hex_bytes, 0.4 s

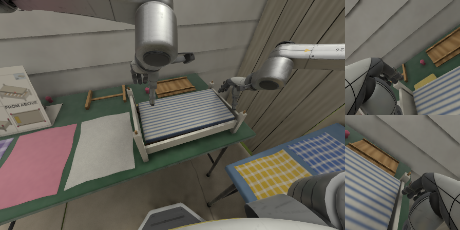R 267 378 475, -3 99 11, -20 -12 97, 104, tips 9 -11 133, 25 112 135, 7 113 135, -11 113 132. L -89 257 370, -12 99 7, 45 12 -88, 104, tips 9 10 133, 25 -110 136, 6 -113 135, -11 -113 131. Base. Head -12 46. Camera 509, 0 72 69, 100 0 0

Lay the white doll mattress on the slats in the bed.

8128047E880080080000080080080080080080080080080080080080080C7E48287ED80680F000800800800800800800800800800800800800800800800800800
